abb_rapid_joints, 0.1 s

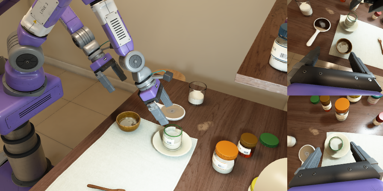R joints 36 17 -40 119 141 6 42, 180 -647 155, 16 -52 -84, -96 -29 0, 94. L joints -51 65 15 95 116 -4 35, 248 -394 156, 4 -65 -76, -99 -11 4, 94. Torso joints 205. Camera -474 -918 717, 72 40 -57, 49 -87 2
T_ROB_R: MoveAbsJ [36.3,16.6,-39.9,119.4,141.3,6.4,41.8], vmax, fine, tool0;
T_ROB_R: g_MoveTo 93.6;
T_ROB_L: MoveAbsJ [-51.0,64.9,14.8,95.2,116.1,-4.2,35.3], vmax, fine, tool0;
T_ROB_L: g_MoveTo 93.5;
Set_torso [204.7];

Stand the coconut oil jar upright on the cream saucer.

T_ROB_R: MoveAbsJ [34.2,13.3,-41.0,120.3,140.8,3.7,41.3], vmax, fine, tool0;
T_ROB_L: MoveAbsJ [-51.1,64.9,14.8,95.2,116.1,-4.2,35.4], vmax, fine, tool0;
